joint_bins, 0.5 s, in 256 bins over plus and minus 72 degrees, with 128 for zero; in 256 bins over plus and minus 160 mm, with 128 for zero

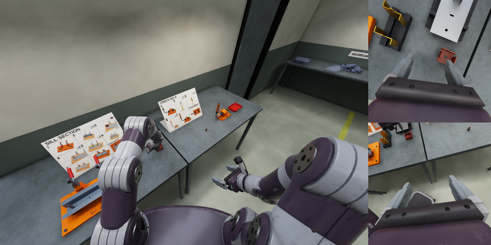R joints 35 -15 40 146 98 41 14, 295 -176 1111, 55 41 -73, 59 -81 -1, 94. L joints -1 46 27 81 116 -22 111, 546 253 946, 26 33 -91, 77 -64 -1, 80. Torso joints 830. Base. Camera 25 2 1711, 73 2 -69, 3 -100 0

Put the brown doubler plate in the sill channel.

128 128 128 128 128 128 128 255 124 141 119 119 131 131 112 216 128 128 128 128
